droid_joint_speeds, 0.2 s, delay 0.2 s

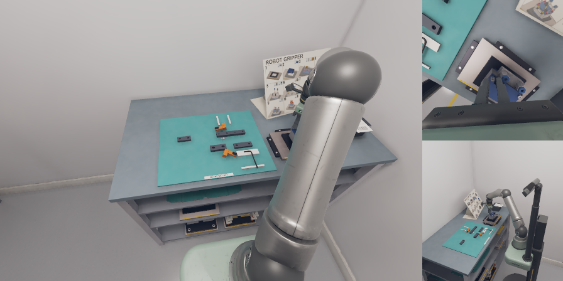R joints 30 34 -6 87 4 59 -77, 516 -318 119, 0 0 -100, 65 -76 0, 15. Torso joints 531. Base. Head -9 49. Camera 10 138 660, 65 -10 -75, -15 -99 0

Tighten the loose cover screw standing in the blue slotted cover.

[0.28, 0.04, 0.41, 0.02, -0.28, -0.05, -1.62, 0.87, 0.000, 0.000, 0.000, 0.00, 0.00, 0.00]
